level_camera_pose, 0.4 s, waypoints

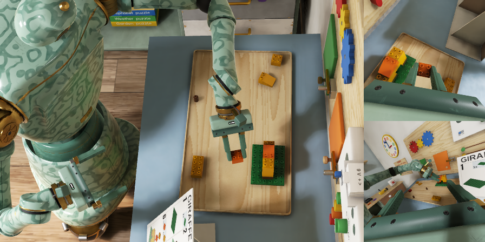R -313 1377 638, 87 7 49, 47 17 -86, 110. L 4 1529 739, 11 77 -63, -99 0 -16, 30. Base. Camera 2356, -8 87 49, 100 10 0
R422844410587507549547517414110 L501882435511577437401500484030 B500500500

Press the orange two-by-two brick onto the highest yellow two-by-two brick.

L521879436496577437400501507000
